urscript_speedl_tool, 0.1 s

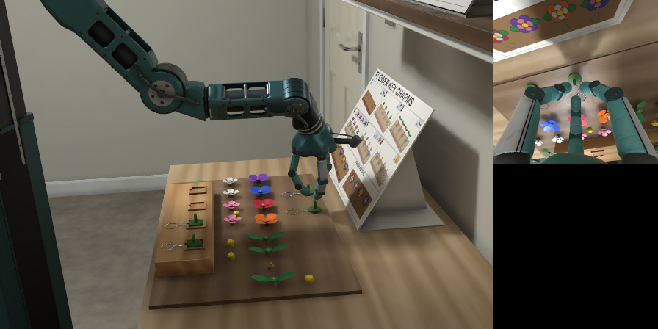R 127 529 1195, -1 100 0, -67 -1 -74, 17, tips 0 -17 153, 14 8 153, -15 8 152. Base. Camera 592, -2 36 93, 100 5 0

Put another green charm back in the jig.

speedl(in_tool([0.004, -0.002, 0.010, 0.00, 0.00, 0.00]), a=5)
rq_move(225)
set_thumb([0.000, 0.000, 0.000])
set_index([0.000, 0.000, 0.000])
set_middle([0.000, 0.000, 0.000])
set_base([0.000, 0.000, 0.00])
